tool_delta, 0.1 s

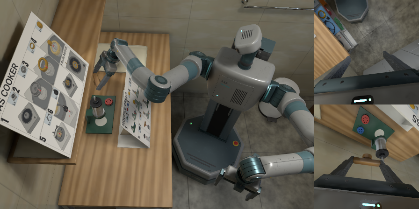R -288 1197 926, -53 82 -21, 36 0 -93, 99. L 361 1158 327, 0 100 0, 89 0 -45, 128. Base. Camera 1505, 3 84 54, 100 -4 0

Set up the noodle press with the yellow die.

R474546503514499520491 L500500500500500500500 B500500500
